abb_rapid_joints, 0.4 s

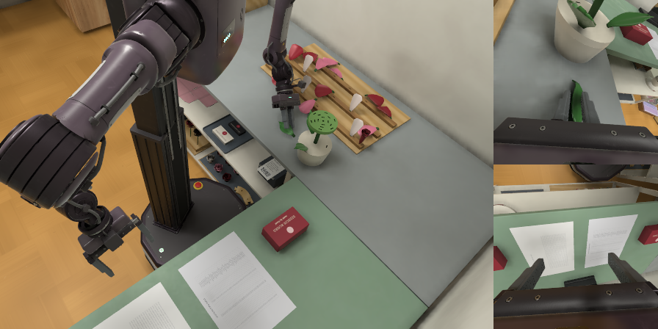R joints -40 102 -83 118 59 -10 105, 70 -450 962, 42 0 -91, 42 89 19, 110. L joints 25 55 -119 65 41 25 -96, 280 298 773, 45 -64 -63, -57 -74 34, 18. Torso joints 917. Base. Camera 396 -689 1822, -15 57 -81, 93 36 8
T_ROB_R: MoveAbsJ [-40.1,102.4,-82.8,118.5,59.3,-9.9,104.6], vmax, fine, tool0;
T_ROB_R: g_MoveTo 110.0;
T_ROB_L: MoveAbsJ [25.0,55.4,-118.8,65.4,41.2,24.6,-95.6], vmax, fine, tool0;
T_ROB_L: g_MoveTo 18.0;
Set_torso [916.9];
Set_base [0.0,0.0,0.0];

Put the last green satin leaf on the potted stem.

T_ROB_L: MoveAbsJ [25.6,56.2,-119.3,67.0,40.9,24.1,-96.2], vmax, fine, tool0;
T_ROB_L: g_MoveTo 14.0;
